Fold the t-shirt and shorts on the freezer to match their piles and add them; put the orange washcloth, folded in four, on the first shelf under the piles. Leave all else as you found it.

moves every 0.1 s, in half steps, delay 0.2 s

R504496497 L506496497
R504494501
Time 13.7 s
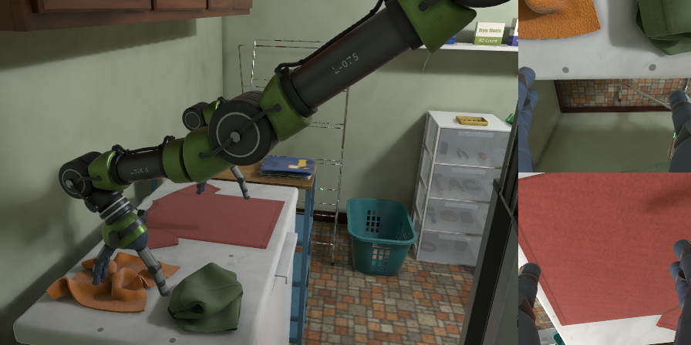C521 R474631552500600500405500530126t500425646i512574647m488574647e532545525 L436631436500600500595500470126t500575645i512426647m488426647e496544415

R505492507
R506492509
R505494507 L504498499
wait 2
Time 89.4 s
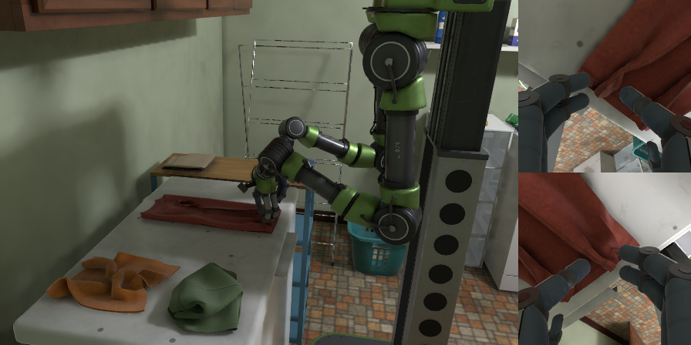C521 R512646574498599488580509560028t500477645i512522647m488522647e609619602 L505647546503599511454491589029t500524645i512478646m488478646e584619486

hold
hold
R502506500 L502506502
R500514500 L500514502502500502500
R500526500 L501524504
R500532500498500502500 L501532504
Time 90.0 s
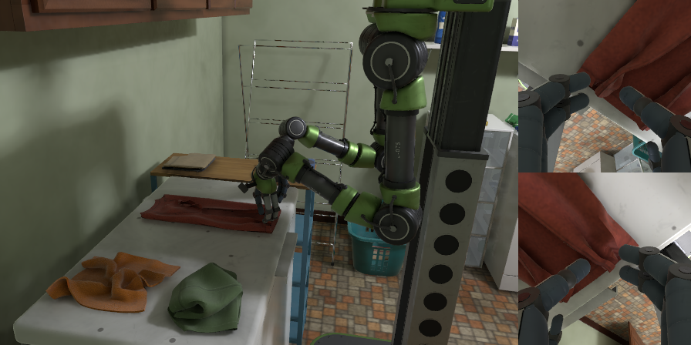C521 R512647574498599488580509560028t500477645i512522647m488522647e609619602 L505647546503599511454491589029t500524645i512478646m488478646e585619486

R502532500 L503530504
R502524500 L503526504
R502514500
hold
Lt500498500i500502500m500502500
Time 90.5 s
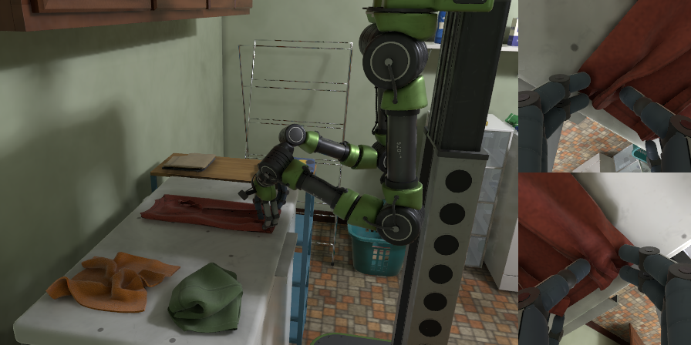C521 R512654574497599488580510560028t500477645i512522647m488522647e611618602 L505653547502599512454490589029t500524645i512478646m488478646e586619485

Lt500494498i500505499m500505499
Lt500490497i500508498m500508498
hold
Lt500497500i500503500m500503500
Lt500501502i500500501m500500501
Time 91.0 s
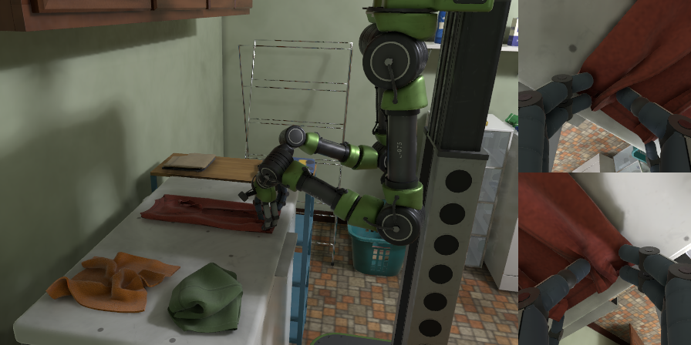C521 R512654574497599488580510560028t500477645i512522647m488522647e611618602 L505654547502599512454490588014t500515643i512484645m488484645e586619485

R502502500 L502502500t500503502m500498501
R502504500 L502504500m500499501
R502506500 L502506500
R502506500
R502506498 L500504500i500499500
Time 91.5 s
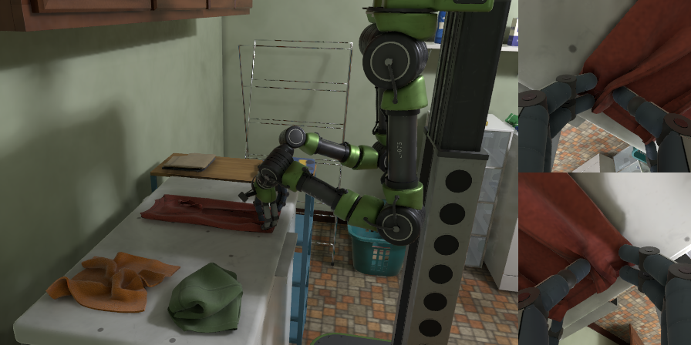C521 R512655574497599488580510560028t500477645i512522647m488522647e611618602 L505654547502599512454490588017t500517644i512484646m488483646e586619485

R502506498
R502506498 Lt500501500m500499500
R500508500 L502500500t500501501
L502502500
Rm500501501
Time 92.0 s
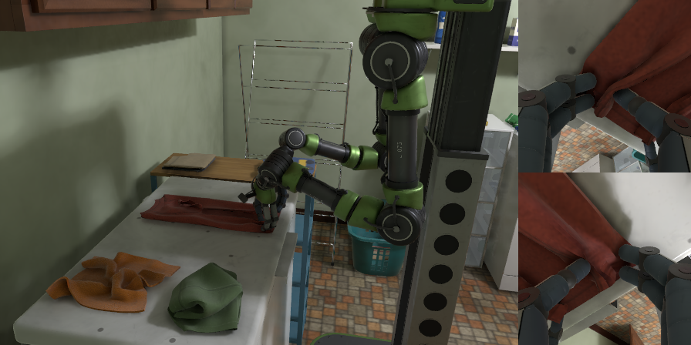C521 R512656574497599488580510560028t500477645i512522647m488521646e612618602 L505655547502599512454490588018t500518645i512483646m488483646e586618485

L502502502
hold
Rm500502501 Li500500501
hold
Rt500500501
hold
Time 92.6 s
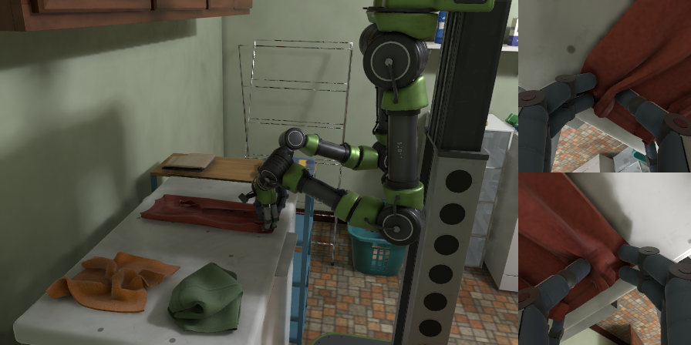C521 R512656574497599488580510560028t500477646i512522647m488521646e611618602 L505655547502599512454490588018t500518645i512484646m488482646e586618485

Rm500503501 Lm500501500
Rt500503500i500499500m500501501
R500504498t500507499i500495500m500496500 L498502500t500496498i500503499m500504499
R498504498 L498504502t500490497i500507498m500508498
R495504497t500506499m500496500 L497504505t500486494i500511496m500511496
R493504497t500505500i500496500m500497501 L497502505t500488495
R493504497t500505500i500496500m500497501 L495500505t500492497i500507498m500507498
R493502497t500504500i500496500m500497501 L497502505i500506498
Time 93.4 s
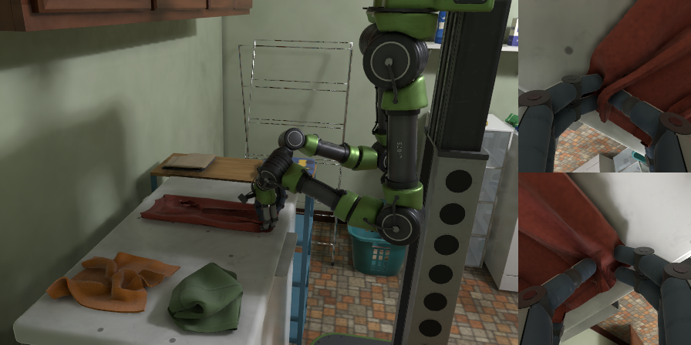C521 R511656574497599488580510560014t500485645i512516646m488516646e611618602 L505656548502599512454490588000t500508641i512491644m488491643e586619485

R495504497t500505500i500496501m500496501 L497504507t500494498
R495504497t500505500i500496500m500496500 L497504507t500493498i500507498m500506499
R495504497t500505500i500495500m500496500 L497502505m500506498
R493504497t500506500i500495500m500496500 L497504505t500493497
Rt500506499i500495500m500496500 L497504505t500492497i500508498m500507498
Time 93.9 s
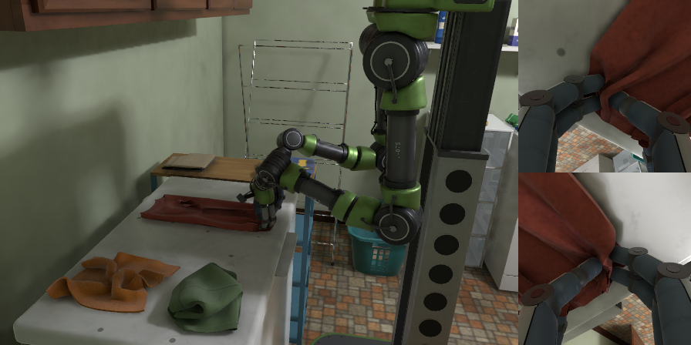C521 R509656573497599488580510560005t500489646i512512647m488511646e609619602 L504656549502599512454490588000t500508642i512491644m488492645e584619485

Rt500502499i500494500m500495500
Rt500501499i500493499m500495500
Ri500498499m500494500 Lt500491496i500508497m500507497
Rm500494500 Lm500508497
Rm500493499
Rt500507497i500495498m500496498
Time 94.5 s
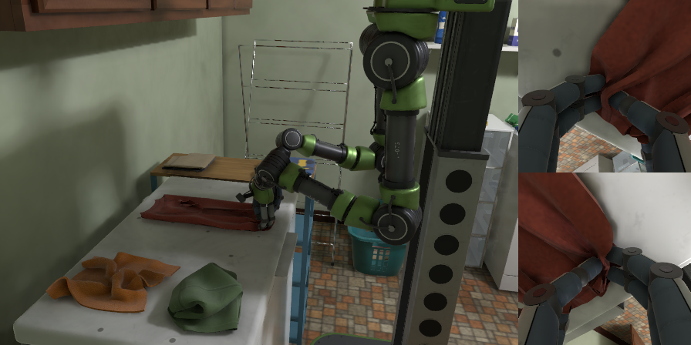C521 R509656573497599488580510560003t500488647i512509647m488507648e609619602 L503656550502599512454490588000t500508643i512492645m488492645e584619486

Rt500513495i500490497m500492496
Rt500518492i500486495m500489494
Rt500518491i500486494m500488494
hold
Rm500487494
hold
R498498500 L498498500
R494490501 L494490501
R488478502502500500500 L488476502
R483464505 L484464503
R481454505 L481454505500500502500
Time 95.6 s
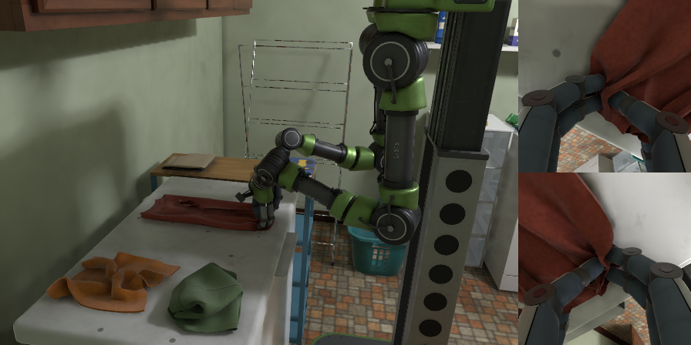C521 R508654573497599488580510560000t500491646i512507647m488507647e607619602 L502655550502599512454490588000t500508643i512492645m488493645e583619486

R479452505 L479452505
R476452504500500502500 L475452506500500502500
R475454506 L475454506500500502500
R473456506501500504500 L473456506
R471458507 L471458507500500502500
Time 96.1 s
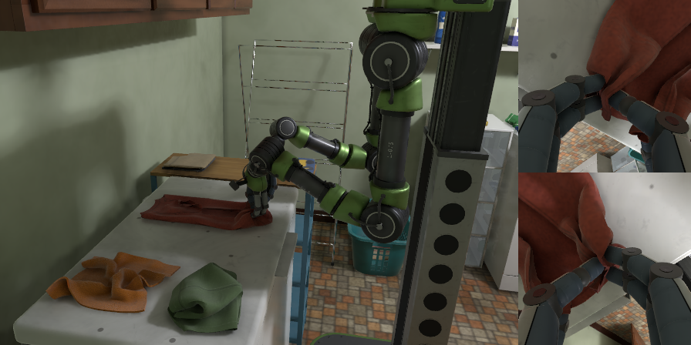C521 R503645574496599488580510560000t500491646i512507647m488507647e600620601 L497645551501599512455490588000t500508643i512492645m488493645e576620490

R469458507 L469458507500500502500
R467460507 L467460507
R469466507502500502500 L471466507500500502500
R475472506 L477474506
R487482504 L487482504
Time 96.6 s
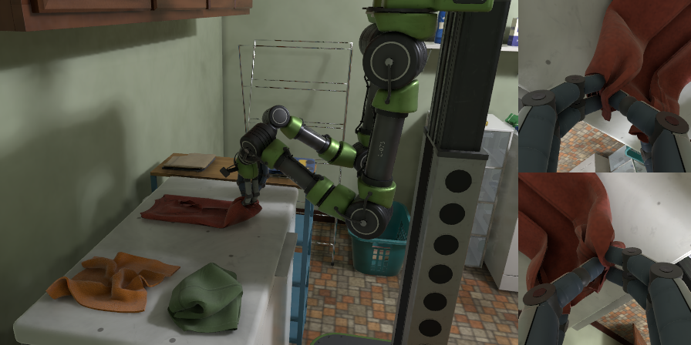C521 R495635576495599489579511560000t500491646i512507647m488507647e590620600 L489636553500599513455489588000t500508643i512492645m488493645e568620495

L494490501
R500496500
L502498500
hold
hold
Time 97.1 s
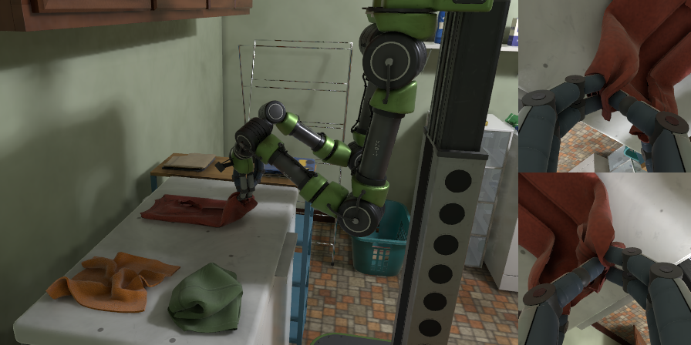C521 R493634577494599490579511560000t500491646i512507647m488507647e587619599 L488634553500599513455489588000t500508643i512492645m488493645e565619496

R496494501 L496494501
R488486504498500502500 L486486502500500502500
R475476508 L473476506
R463468510 L461468508500500502500
R454464514500502502500 L451464510501500504500
R448464515501502504500 L447464509
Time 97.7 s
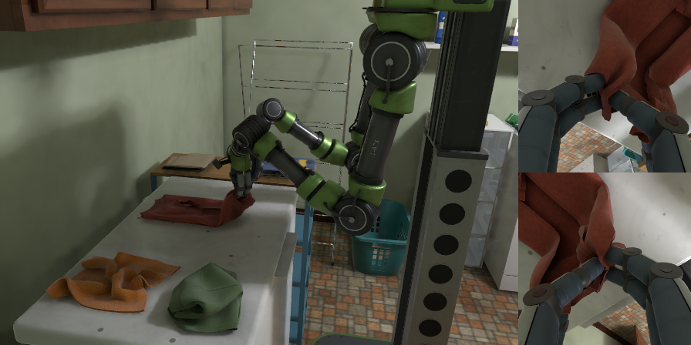C521 R488630578493599489579512560000t500491646i512507647m488507647e582619599 L483630554499599513455488588000t500508643i512492645m488493645e561619498

R444468517 L445468509
R444472515 L443470509500500502500
R442476518500500502500 L441476512501500504500
R442480518501500504500 L439480512
R440484518 L439486512
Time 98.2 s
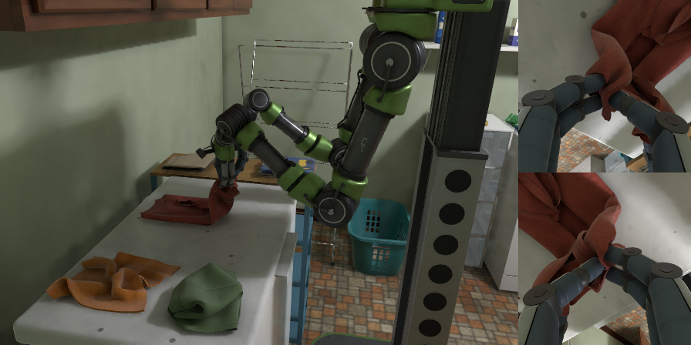C521 R477624581492599489579513559000t500491646i512507647m488507647e569616599 L471624556497599513455487588000t500508643i512492645m488493645e548616503

R440490516501500504500 L437488512503500504500
R438494518 L437492512
R438496518501500504500 L437496510
R438500518 L437502512501500504500
R440508516501500504500 L439508512
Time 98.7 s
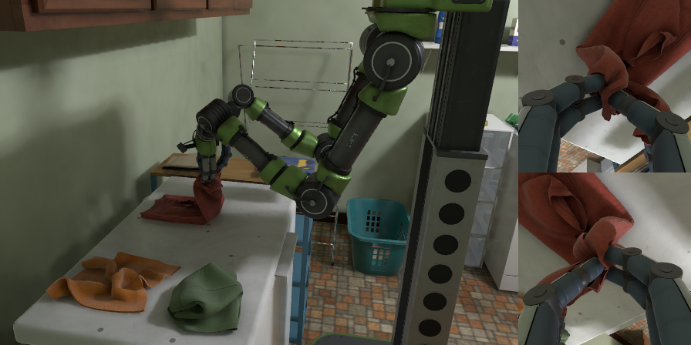C521 R463622585490599489579514559000t500491646i512507647m488507647e558612600 L457622559496599514456485588000t500508643i512492645m488493645e537611507

R439514514 L439512514
R441518514501500504500 L441516514501498504500
R441520514 L441520514
R443524513501500504500 L443524513501500504500
R445528513501500504500 L445528513
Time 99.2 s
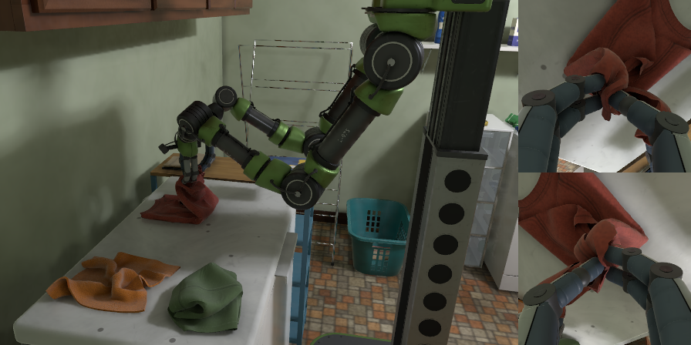C521 R449625588488599490579516560000t500491646i512507647m488507647e549608602 L443625562494599514455485588000t500508643i512492645m488493645e529607509

R447534513 L449534512501500504500
R451540512501500504500 L451538512
R455542511 L455542509501500504500
R459544511501500504500 L457544509501500504500
R461546510 L461548508
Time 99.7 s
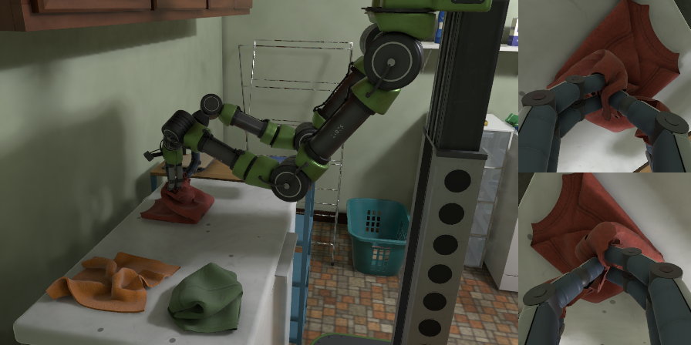C521 R437633591487599490578517560000t500491646i512507647m488507647e542604603 L431633565492599514456484588000t500508643i512492645m488493645e522602511

R465552508503500504500 L465550508503500504500
R469554507 L469554507503500504500
R475550506501500504500 L475548506
R483540505 L483540505501500504500
R490524504501502504500 L490524502
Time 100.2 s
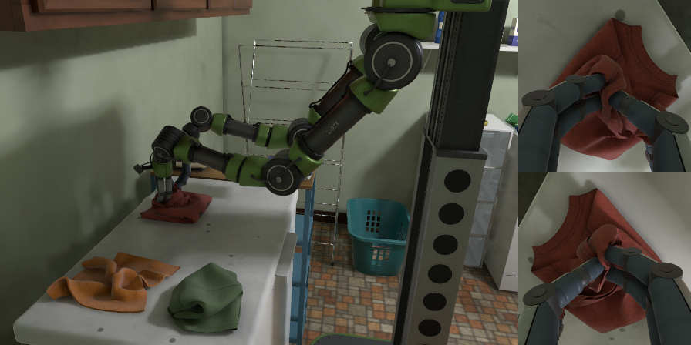C521 R429646593485598491578518560000t500491646i512507647m488507647e538600603 L422646567490598515456482588000t500508643i512492645m488493645e518599512

hold
hold
R502498500
hold
L502500500
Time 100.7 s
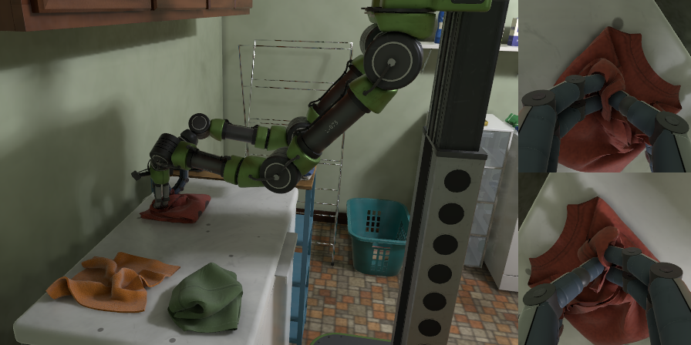C521 R428648593483598491578519560000t500491646i512507647m488507647e537600604 L421648567489598515457481588000t500508643i512492645m488493645e517598513

hold
hold
R506490499 L506490499
R512480500500498498500 L511480494500500498500
R520466499499498496500 L519466491499500496500
R529454501 L526454486
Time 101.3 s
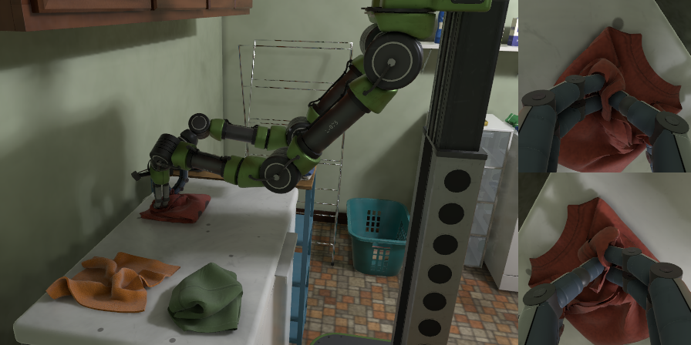C521 R428647593484598491578518560000t500491646i512507647m488507647e538600604 L422647567489598515457482588000t500508643i512492645m488493645e517598513

R535446500499500496500 L532446483497500494500
R539444502499500494500 L536446482497500494500
R544448499 L542448481497500494500
R550456496499500494500 L547456480499500494500
R556460495499500494500 L551462480499500494500
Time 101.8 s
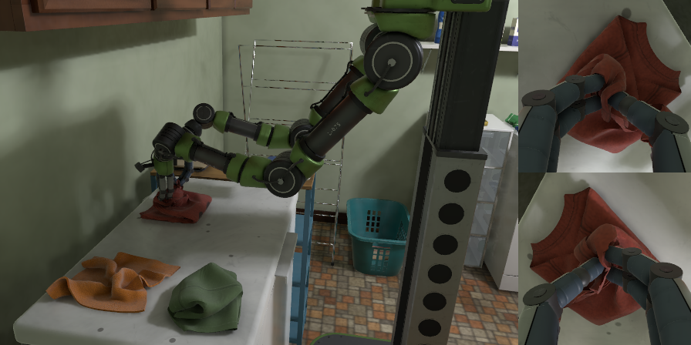C521 R435636594487599490578516560000t500491646i512507647m488507647e541602604 L428636563493599514456484588000t500508643i512492645m488493645e520601511

R558462495499500494500 L553462479499500494500
R558462495499498494500 L555462479499500494500
R558464495 L555462479499500494500
R560468492497500494500 L555468479499500494500
R561474490497500494500 L558474481
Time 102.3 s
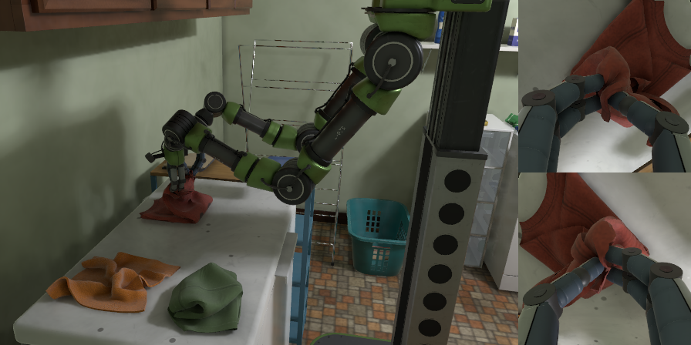C521 R446629593490599490579514560000t500491646i512507647m488507647e547606603 L438629559496599514455486588000t500508643i512492645m488493645e526606509

R563482490499500494500 L562482482497500494500
R565486487499500494500 L564486482497500494500
R567488487499500494500 L564490482499500494500
R567490487499500494500 L564490482499500494500
R567494487499500494500 L566494483499500494500
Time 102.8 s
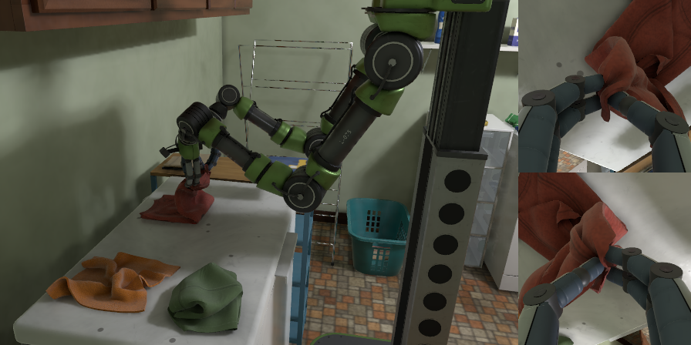C521 R461624591494599489579511560000t500491646i512507647m488507647e555611603 L453624555500599512455489588000t500508643i512492645m488493645e534610506

R565496485 L566496483
R565504485 L564504484499500496500
R563514486 L562514484
R563522486500500498500 L563522486
R563524486 L563524486
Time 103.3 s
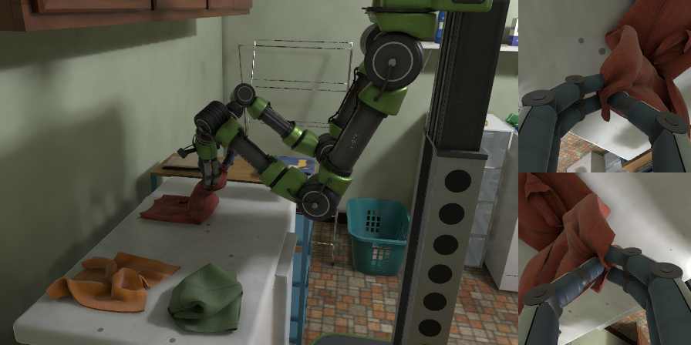C521 R475624588497599488579510560000t500491645i512507647m488507647e565615601 L466624551503599512454491588000t500508643i512492645m488493645e543614503

R555520487 L555520487
R543516489 L543516489
R527510494 L527510494
L513506496
L506502499
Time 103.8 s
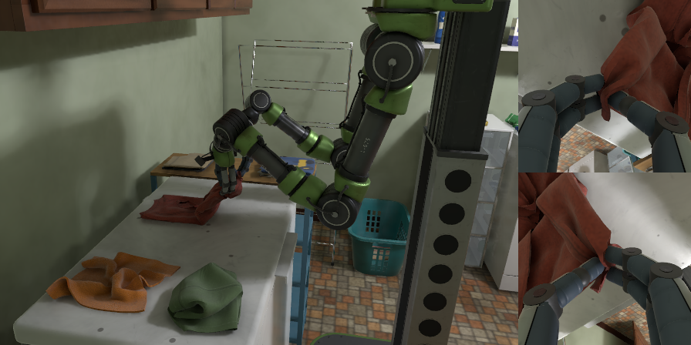C521 R485628585497599488580509560000t500491645i512507647m488507647e576618601 L477628549503599512454491588000t500508643i512492645m488493645e554617499

R502500500
hold
hold
hold
hold
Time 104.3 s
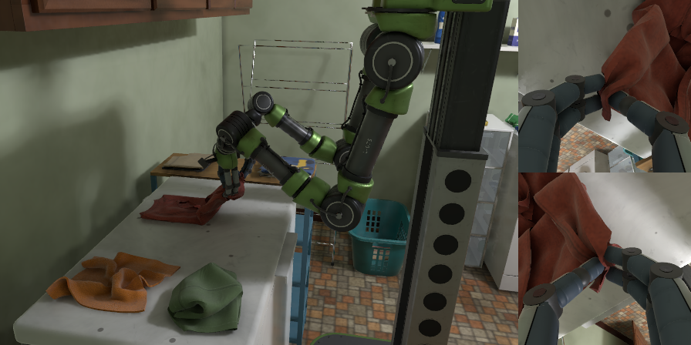C521 R486629585498599488580509560000t500491645i512507647m488507647e576618601 L478629549503599512454491588000t500508643i512492645m488493645e554618499

hold
R492498501 L492498501
R483498505 L481496505
R467496507 L465496508
R455496511 L455496511
R447494513 L447494513500500502500
R445494513 L445494513
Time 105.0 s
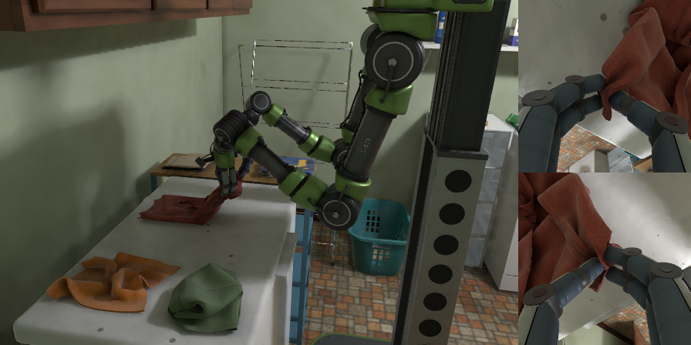C521 R481629586498599488580509560000t500491645i512507647m488507647e572617601 L473629550503599512454491588000t500508643i512492645m488493645e550616501

R447496511 L445496513
R447500511500500502500 L447498513
R447504511 L447504513
R447506511 L448506515
R447510513 L448510515
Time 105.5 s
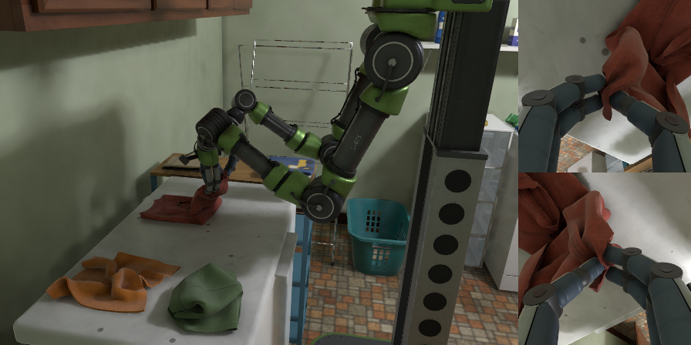C521 R470628589498599488580509560000t500491645i512507647m488507647e561613602 L461628553503599512454491588000t500508643i512492645m488493645e540613504

R447510513 L448510515
R447512513 L449514512
R449516510 L449516512
R451520510 L451520512
R453524510 L453522512
